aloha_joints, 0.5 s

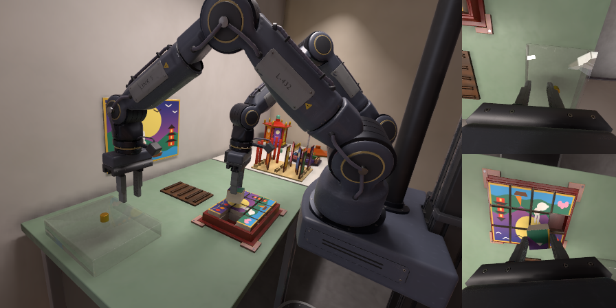R joints -45 59 4 90 -23 48 49, 367 145 113, 0 0 -100, -28 96 0, 45. L joints 17 44 -6 75 -18 55 -8, 536 401 113, 0 -1 -100, -6 100 -1, 32. Torso joints 542. Base. Camera 27 704 404, 53 -80 -27, -81 -58 10
[0.303, 0.767, -0.097, 1.315, -0.312, 0.956, -0.142, 0.29, -0.786, 1.038, 0.064, 1.566, -0.401, 0.842, 0.852, 0.41, 0.542, 0.000, 0.000, 0.000]

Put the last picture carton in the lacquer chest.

[0.392, 0.903, -0.079, 1.027, -0.286, 1.073, -0.257, 0.27, -0.904, 1.123, 0.041, 1.473, -0.328, 0.851, 1.111, 0.39, 0.542, 0.000, 0.000, 0.000]
